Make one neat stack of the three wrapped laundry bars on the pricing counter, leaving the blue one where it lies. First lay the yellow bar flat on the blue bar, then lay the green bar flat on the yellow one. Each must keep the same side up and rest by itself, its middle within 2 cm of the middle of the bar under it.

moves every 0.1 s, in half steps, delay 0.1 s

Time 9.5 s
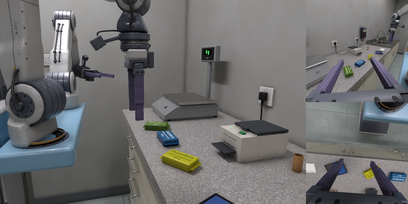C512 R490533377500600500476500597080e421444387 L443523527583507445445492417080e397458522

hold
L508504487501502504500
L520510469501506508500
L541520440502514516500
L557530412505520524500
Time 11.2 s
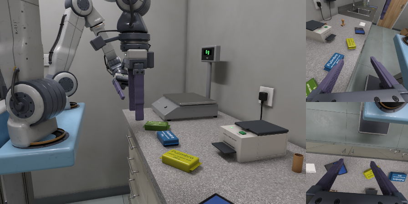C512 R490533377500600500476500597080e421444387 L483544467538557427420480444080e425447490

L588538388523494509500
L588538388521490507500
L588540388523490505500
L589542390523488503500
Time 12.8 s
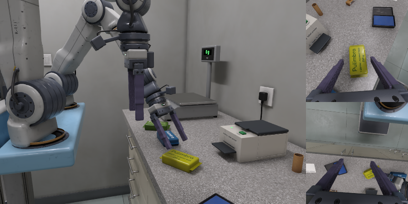C512 R490533377500600500476500597080e421444387 L520571421543582463434500425080e451460460

L506510497502500500500
L509524493502500502500
L513542488
L514556486
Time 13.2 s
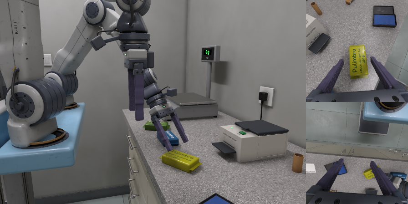C512 R490533377500600500476500597080e421444387 L522574420542583464434501425080e454462458

L513562488500500502500
L511558491
L507544495
L504530498
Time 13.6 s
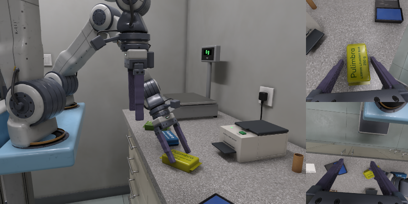C512 R490533378500600500476500597080e421444387 L523583419541584464434500425080e459467456

L502516500
hold
hold
L500500500
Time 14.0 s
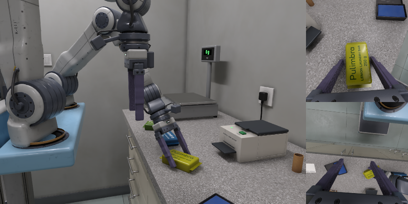C512 R490533377500600500476500597080e421444387 L524586418542583464434500425080e461470455

hold
hold
L500500500500500500480
hold
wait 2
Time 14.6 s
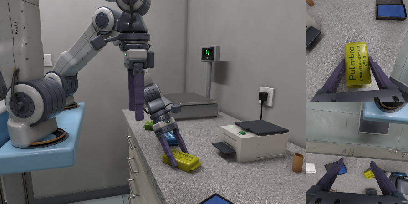C512 R490533377500600500476500597080e421444387 L524586418542583464434500425065e461470455

L498492502
L499478504500502500494
L500450512499508496500
L497418525497518492500
L494408549497528492500
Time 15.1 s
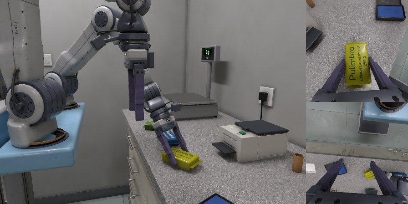C512 R490533377500600500476500597080e421444387 L524581419541583463432501426065e458466458

L486418578499536494500
L481444605502542498500
L478472624502544502500
L475490632503546506500
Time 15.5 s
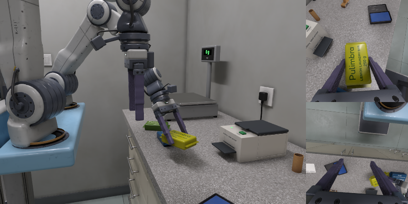C512 R490533377500600500476500597080e421444387 L522570429537581455421502438065e454460467

L475500634505546507500
L475506634505546505500
L477512632504542503500
L481518615502536502500
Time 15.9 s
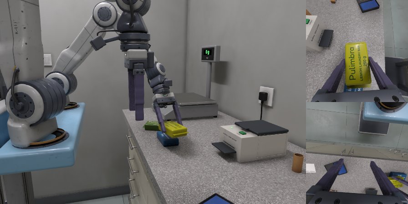C512 R490533377500600500476500597080e421444387 L518568450523583449408501460065e455461480

L487522586
L493520553500514500500
hold
L497506510
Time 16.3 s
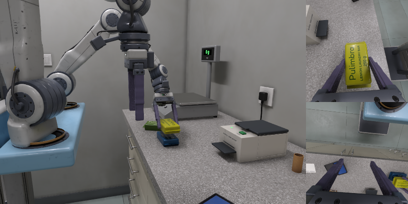C512 R490533378500600500476500597080e421444387 L516572467513583447403500476065e459465489

hold
hold
hold
L502506500
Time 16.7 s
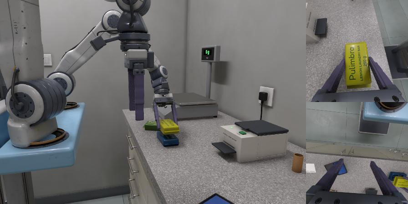C512 R490533378500600500476500597080e421444387 L516573468513583447403500477065e459465490

L502514498500498500500
L502522498
L500526498
L498522500
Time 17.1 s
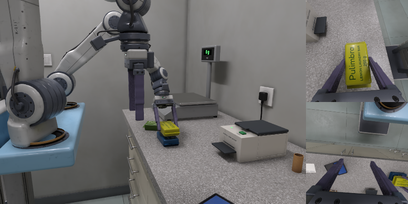C512 R490533377500600500476500597080e421444387 L516576467513584447403500476065e461467490

L500516500
hold
L500502500
hold
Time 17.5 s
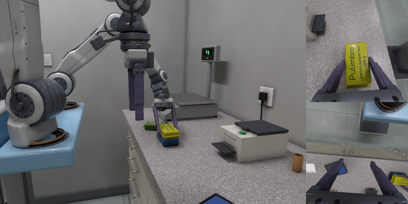C512 R490533377500600500476500597080e421444387 L516578467513583446403500476065e462468490

hold
L500502500500500500515
hold
hold
hold
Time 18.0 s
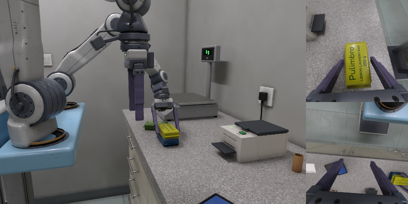C512 R490533377500600500476500597080e421444387 L516578467513583446403500476080e462468490

L498488502
L499466504
L498440512500492498500
L497418521498478496500
L492416531495466495500
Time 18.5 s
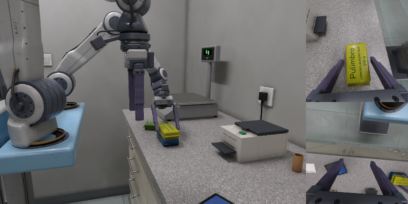C512 R490533378500600500476500597080e421444387 L516574468514583447403500475080e459466490

L489428544495458495500
L485452554495454495500
L480474563498452496500
L476488568498450498500
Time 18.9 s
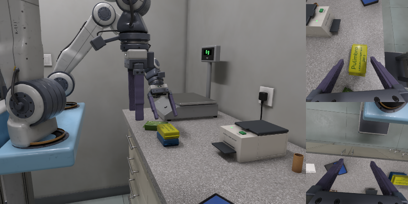C512 R490533377500600500476500597080e421444387 L514562474528582449411502455080e448457491

L475498572500450498500
L475502574500450498500
L475504574500450498500
L473504574502450500500
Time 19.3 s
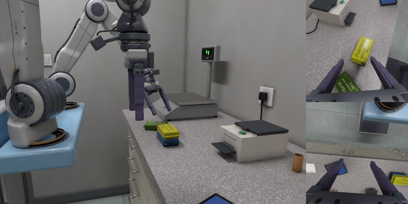C512 R490533377500600500476500597080e421444387 L510560485542580458426503432080e440453492

L473506574502450500500
L473510574502452502500
L475520574501452504500
L477530570501452506500
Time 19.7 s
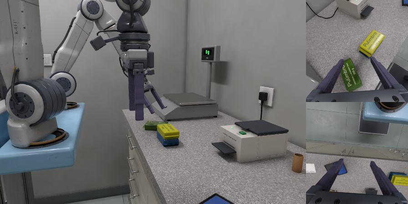C512 R490533377500600500476500597080e421444387 L506561497552580472448504415080e435451493

L480542565499452508500
L485546552499458510500
L489542540499468510500
L493530523499480508500
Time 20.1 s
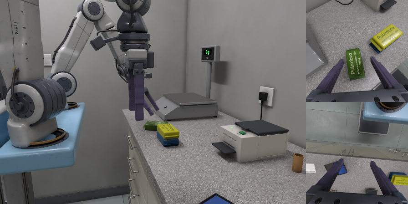C512 R490533378500600500476500597080e421444387 L503567508555582485472502404080e435452496

L495516511501490504500
L499506504
hold
L500500500
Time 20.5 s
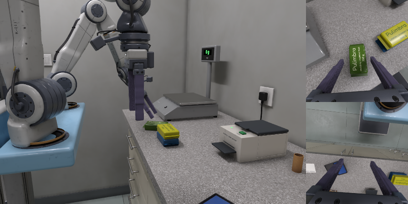C512 R490533378500600500476500597080e421444387 L502571511553584490480501402080e438454498

hold
L502502500
L506510499
L512524498
L518542496498498500500
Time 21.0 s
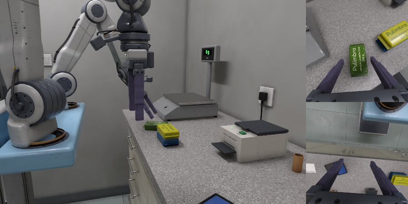C512 R490533377500600500476500597080e421444387 L502571511553584490480501402080e438454498

L520558495
L520562495
L514558496
L508544497
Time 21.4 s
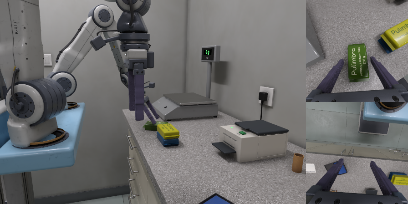C512 R490533378500600500476500597080e421444387 L505579510553584490481500402080e445459501

L504530498
L504516499
L502508500
hold
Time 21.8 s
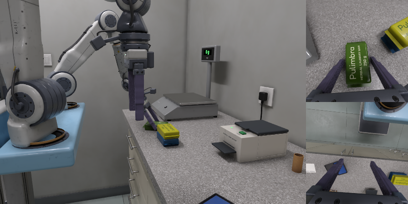C512 R490533378500600500476500597080e421444387 L506585510553584490481500402080e450463503

hold
hold
L500500500500500502480
hold
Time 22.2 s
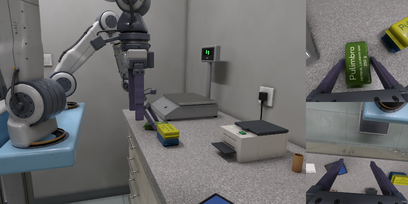C512 R490533377500600500476500597080e421444387 L506586510553584490481500402080e451463503

hold
L500500500500500500500
L500496500500500500494
L500484498500502500500
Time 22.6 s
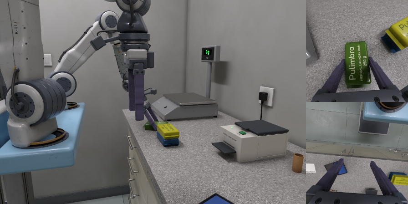C512 R490533378500600500476500597080e421444387 L506586510553584490481500402065e451463503

L499466496500506500500
L503440494501518496500
L505422489503530494500
L504414485505540491500
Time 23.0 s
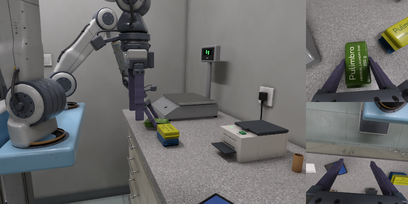C512 R490533378500600500476500597080e421444387 L507580509553584487476500403065e448461502

L503416477505546491500
L504424467503548492500
L509434457501550494500
L509448444500550498500
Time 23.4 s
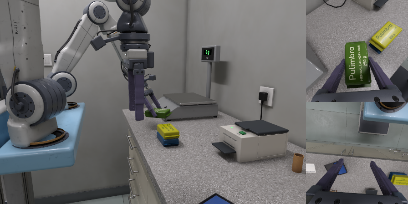C512 R490533378500600500476500597080e421444387 L508566504552582474450505414065e439454498

L512462434498550502500
L513476428499550504500
L515486426499548506500
L516494423501548506500
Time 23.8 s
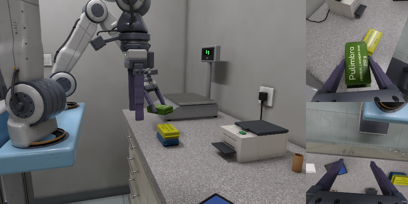C512 R490533378500600500476500597080e421444387 L510561495543582462430503428065e439454496

L516498423501548506500
L516500421501550506500
L516502423501550506500
L516506421501550504500
